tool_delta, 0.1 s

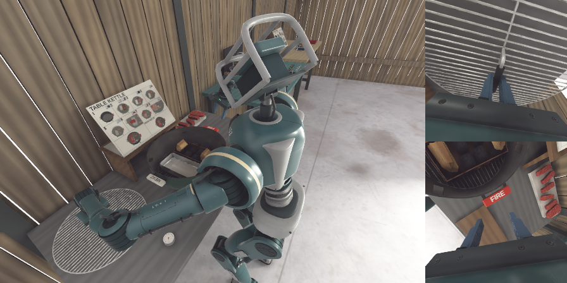R 0 551 980, -25 95 16, -65 -29 70, 57. L -566 764 464, -25 96 15, -52 0 -85, 14. Base. Camera 856, -4 61 79, 100 7 0

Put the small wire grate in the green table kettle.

R499500500 L488499457500499500487 B500500500
